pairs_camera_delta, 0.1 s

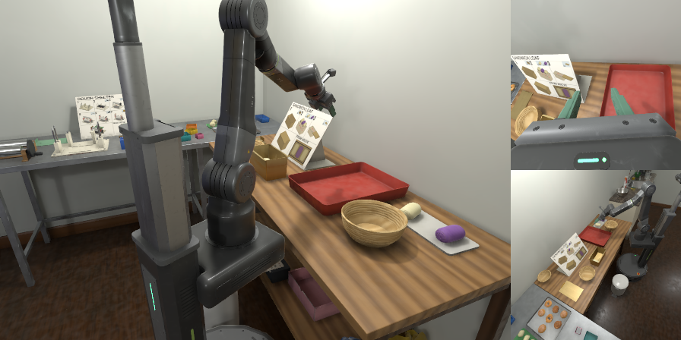R 292 -243 1255, 47 38 79, 62 50 -61, 56. Base. Camera 615, -1 -92 -39

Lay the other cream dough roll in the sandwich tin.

position x=+38 y=+28 z=-27 rotation rx=-4.8 ry=+1.9 rz=-1.8
